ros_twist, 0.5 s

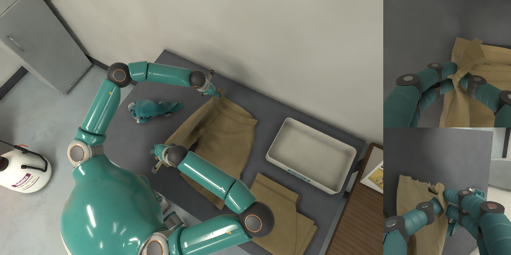R 281 61 220, -14 56 -81, -18 79 58, 0, tips 0 -12 145, 12 3 146, -12 3 146. L 674 141 118, 35 3 -93, 22 -97 6, 0, tips 0 21 143, 12 4 145, -12 3 143. Base. Camera 248 -315 1170, 20 34 -92, 72 -69 -10

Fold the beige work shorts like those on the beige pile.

right_twist: {linear: {x: 0.012, y: -0.068, z: -0.076}, angular: {x: 0.00, y: 0.00, z: 0.00}}
right_gripper: {position: 0.000}
right_thumb: {thumb_x: 0.000, thumb_y: 0.000, thumb_z: 0.000}
right_index: {index_x: 0.000, index_y: 0.000, index_z: 0.000}
right_middle: {middle_x: 0.000, middle_y: 0.000, middle_z: 0.000}
left_twist: {linear: {x: 0.013, y: -0.049, z: -0.033}, angular: {x: 0.01, y: 0.03, z: 0.00}}
left_gripper: {position: 0.000}
left_thumb: {thumb_x: 0.000, thumb_y: 0.000, thumb_z: 0.000}
left_index: {index_x: 0.000, index_y: 0.000, index_z: 0.000}
left_middle: {middle_x: 0.000, middle_y: 0.000, middle_z: 0.000}
cmd_vel: {linear: {x: 0.000, y: 0.000}, angular: {z: 0.000}}
